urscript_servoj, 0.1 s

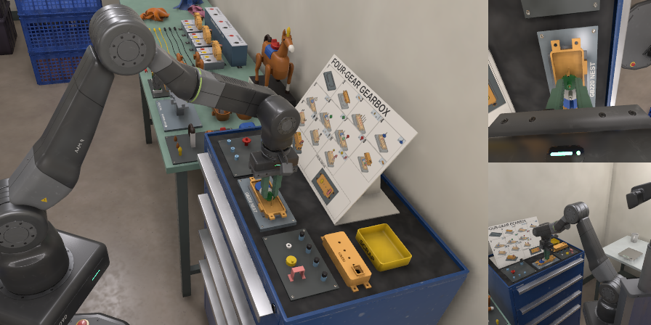R joints -42 44 70 0 66 97, 528 335 50, 0 0 -100, -82 -57 0, 18. Torso joints 499. Base. Camera 658 -455 771, -20 76 -62, 95 29 6
servoj([-0.7358, 0.7597, 1.2258, -0.0040, 1.1525, 1.6974])
rq_move(213)
set_torso([0.499])
set_base([0.000, 0.000, 0.0000])

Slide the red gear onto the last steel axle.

servoj([-0.7359, 0.7509, 1.2194, -0.0040, 1.1674, 1.6974])
set_base([0.000, 0.000, 0.0001])
